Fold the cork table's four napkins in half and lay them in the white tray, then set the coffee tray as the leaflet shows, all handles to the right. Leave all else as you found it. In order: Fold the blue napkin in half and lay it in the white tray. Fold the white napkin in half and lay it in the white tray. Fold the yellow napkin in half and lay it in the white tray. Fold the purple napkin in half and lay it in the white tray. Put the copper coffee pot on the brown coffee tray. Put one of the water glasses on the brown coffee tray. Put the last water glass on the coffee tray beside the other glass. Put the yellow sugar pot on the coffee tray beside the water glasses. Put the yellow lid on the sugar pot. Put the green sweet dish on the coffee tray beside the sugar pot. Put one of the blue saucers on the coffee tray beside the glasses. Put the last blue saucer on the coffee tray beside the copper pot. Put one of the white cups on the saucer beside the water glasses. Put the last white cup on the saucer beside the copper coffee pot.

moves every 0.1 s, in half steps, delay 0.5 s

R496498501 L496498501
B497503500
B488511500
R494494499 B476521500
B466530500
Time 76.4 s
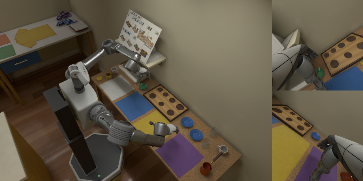C548 R551808424500600500579500561104t509490633i525612635m507613635r489613631e477703367 L510786539500600500421500439104t509510633i525388635m506387635r489387631e438740593

B460535500
B459537500
B462535500
B468529500
B477520500
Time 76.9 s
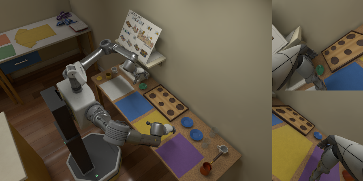C548 R543808425499600500579501561104t509490633i525612635m507613635r489613631e470703368 L502786539499600500421499439104t509510633i525388635m506387635r489387631e431740594

B489510500
hold
hold
hold
hold
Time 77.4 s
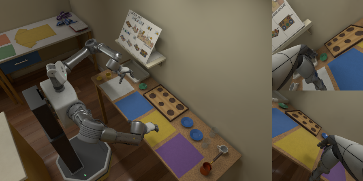C548 R515807427500600500579500561104t509490633i525612635m507613635r489613631e443703370 L474785541500600500421500439104t509510633i525388635m506387635r489387631e404740596

R490492500
hold
L500500500
hold
hold
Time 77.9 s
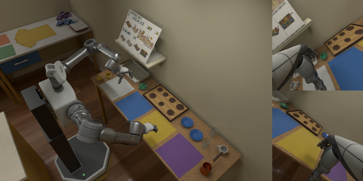C548 R514808427499600500579501561104t509490633i525612635m507613635r489613631e440703370 L473786541499600500421500439104t509510633i525388635m506387635r489387631e400740596

R493500516t500501500i500499500m500499500r500499500 L496506499t500499500i500501500m500501500r500501500
R490504533t501504501i500496501m500495500r500496500 L497514496t501496501i500504501m500505500r500505500
R487510549t501507500i500493500m500492500r500492500 L499526496498502498500t501493500i500507500m500508500r500508500
R486514562502498502500t501509500i500491500m500490500r500490500 L501532496498504498500t501491500i500509500m500510500r500510500
R485514570t502510500i500490500m500490500r500490500 L501536496498504498500t502490500i500510500m500510500r500510500
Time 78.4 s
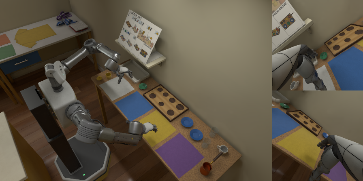C548 R513808427500600500579500561104t509490633i525612635m507613635r489613631e439703370 L472786541500600500421500439104t509510633i525388635m506387635r489387631e400740596

R484514576t502510500i500490500m500490500r500490500 L500540492t502490500i500510500m500510500r500510500
R483514579502500500500t502510500i500490500m500490500r500490500 L500540492498502498500t502490500i500510500m500510500r500510500
R483516579504498501500t502510500i500490500m500490500r500490500 L500540492497504496500t502490500i500510500m500510500r500510500
R485516578t502510500i500490500m500490500r500490500 L500540492t501495500i500505500m500506500r500506500
R485514578t500507500i500496500m500498500r500494500 L500540492500504498500t500492500i500504500m500502500r500505500
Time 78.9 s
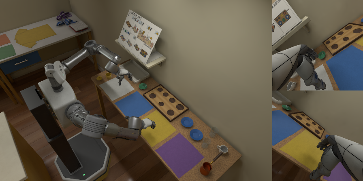C548 R511810439499600500579501562087t510499634i525602635m506603635r489603631e445702376 L473792540500600499420500440087t510500634i525398635m506398635r489397631e401743596

R483514579504500499500t500499500m500499500r500499500e544508561 L501542494498504498500t500501500i500501500m500501500r500501500
R483514579504498501500t500499500i500499500m500498500r500499500 L501540494498504498500t500498500i500504500m500504500r500503500
R483514579t500504500i500496500m500498500 L500540492498504498500t500496500i500503500m500501500
R483514579504498499500t501516498i499491499m500496499e542526549 L500540492t501483498i500509499m500504499
R483514579t500501500i500499500m500499500e543534543 L502540491497502496500t500499500i500501500m500502500r500501500
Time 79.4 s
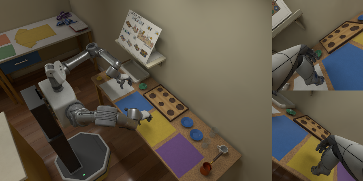C548 R508816460497600501578501563055t513515634i525586636m506587635r489587631e458701389 L474804538502600498418500442060t512487634i525411636m506411635r489411631e402750596

R484514576504500499500i500503500e539534543 L502540491497502496500
R487512568504500501500t499493501e534534540 L501536494498504498500t499507501
R489510557e530534531 L499530496
R490506545e524530520 L499520496500502498500
R492504530 L497514496
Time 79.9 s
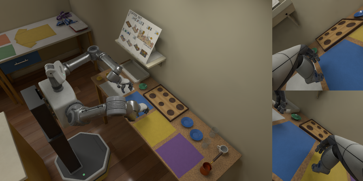C548 R504821482496600503577501564041t514524633i524580635m506584635r489585631e469704406 L475815536502600496417500445043t514476633i525419635m506415635r489415631e403757596

R495500515 L498506498
hold
hold
hold
hold
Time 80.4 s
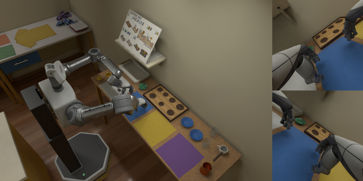C548 R501824498495600504577501564051t513517634i524584635m506584635r489585631e477711416 L476824534504600494415500447051t513483634i525416636m506416635r489415631e403763596

L496498501
R496494501 L494498501
L494496501
hold
hold
hold
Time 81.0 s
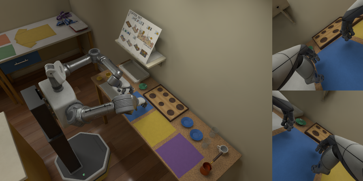C548 R501824499496600505577500564051t513517634i524584635m506584635r489585631e478712417 L476824534504600494415500447051t513483634i525416636m506416635r489415631e403764596

hold
R503492495502500498500
R512484489501502496500
R521476482498504492500
R530466474498506490500e487488476
R536458464498508488500e483486465
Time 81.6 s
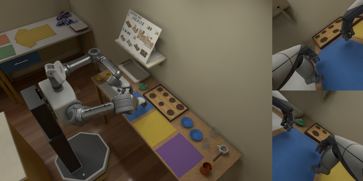C548 R501824499496600505577500564051t513517634i524584635m506584635r489585631e478712417 L476824534504600494415500447051t513483634i525416636m506416635r489415631e403764596

R542452455497510486500e480484459
R545446448495510485500e475486454
R545444440495512485500e471488447
R542446435495514487500e470494443
R535448430496514489500e470500439
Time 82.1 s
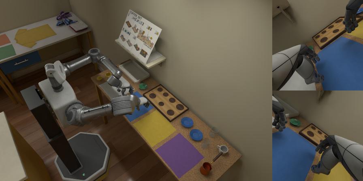C548 R507818494502600505579496561051t513517634i524584635m506584635r489585631e476710412 L476824534504600494415500447051t513483634i525416636m506416635r489415631e403764596

R529454427494512491500e471508436
R521464429495510495500e473516436
R512474435494510499500e478526437
R503486442494508503500e484536440
R495498452497504505500e491546445
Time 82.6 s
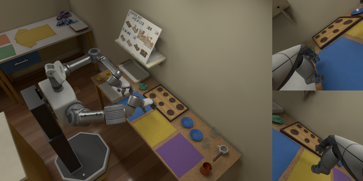C548 R520804478514599501584487552051t513517634i524584635m506584635r489585631e468707397 L476824534504600494415500447051t513483634i525416636m506416635r489415631e403764596

R489508465499502506500e499556451
R488518480502502510500e508566460
R487524496504500511500e518576466
R486530513506498509500
R483532530508496509500e538594488
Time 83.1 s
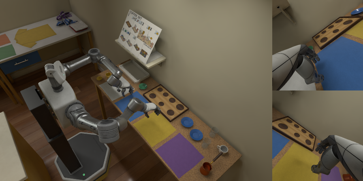C548 R524798461515599497588488546051t513517634i524584635m506584635r489585631e461714377 L476824534504600494415500447051t513483634i525416636m506416635r489415631e403764596

R480532543508494509500e540584498
R479526557506490509500e548582515
R475526562503488507500e547570523
R473522562503488506500e545558532
R471516563503486506500e542548537
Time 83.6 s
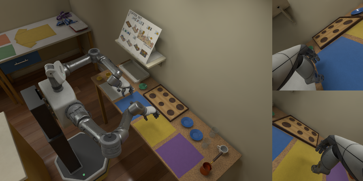C548 R521805460506600502589494546051t513517634i524584635m506584635r489585631e463732366 L476824534504600494415500447051t513483634i525416636m506416635r489415631e403764596

R470512557501486504500e538538537
R471508550500488502500e534532536
R476506543500490502500e529524535 Le502508500
R480504534498490500500e524518528
R485502525498492500500e517510525
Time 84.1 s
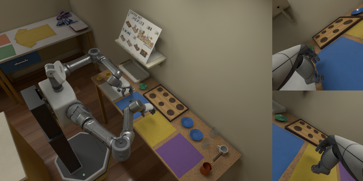C548 R515813476498600506584498554051t513517634i524584635m506584635r489585631e474751371 L476824534504600494415500447051t513483634i525416636m506416635r489415631e403764596

R489498516
R493498507
hold
hold
hold
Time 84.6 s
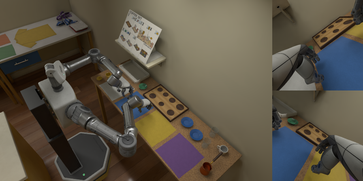C548 R510815488496600505578500563051t513517634i524584635m506584635r489585631e483758379 L476824534504600494415500447051t513483634i525416636m506416635r489415631e403765596

R493506505 L498504500
R488514511 L498508498
R485522515502500498500 L500514498500500498500
R481528520 L500518498
R478534523 L498520498
R476538525502498500500 L498522500502500498500
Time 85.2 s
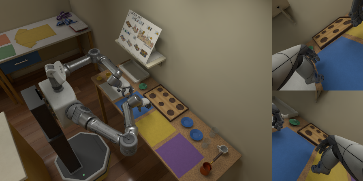C548 R509815489495600505577500564051t513517634i524584635m506584635r489585631e484759381 L476824534504600494415500447051t513483634i525416636m506416635r489415631e403765596

R478540525 L498524500
R480542520502498498500 L498522498
R484540513 L498520498
R491534508 L498516498
R494526503 L498512500
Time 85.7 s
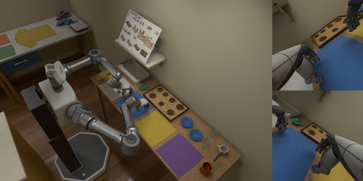C548 R505822494496600506577499564051t513517634i524584635m506584635r489585631e487766385 L476829534504600494415501447051t513483634i525416636m506416635r489415631e403768595

R498518500 L498508500
hold
hold
R496498501
hold
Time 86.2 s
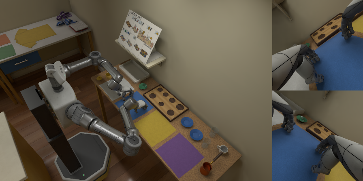C548 R501833499497600507576498565051t513517634i524584635m506584635r489585631e488778389 L476835534505600495415502447051t513483634i525416636m506416635r489415631e404771595

hold
L498500500
R498500500 L498502500
R498502500 L496504501
L496504501
L498504500
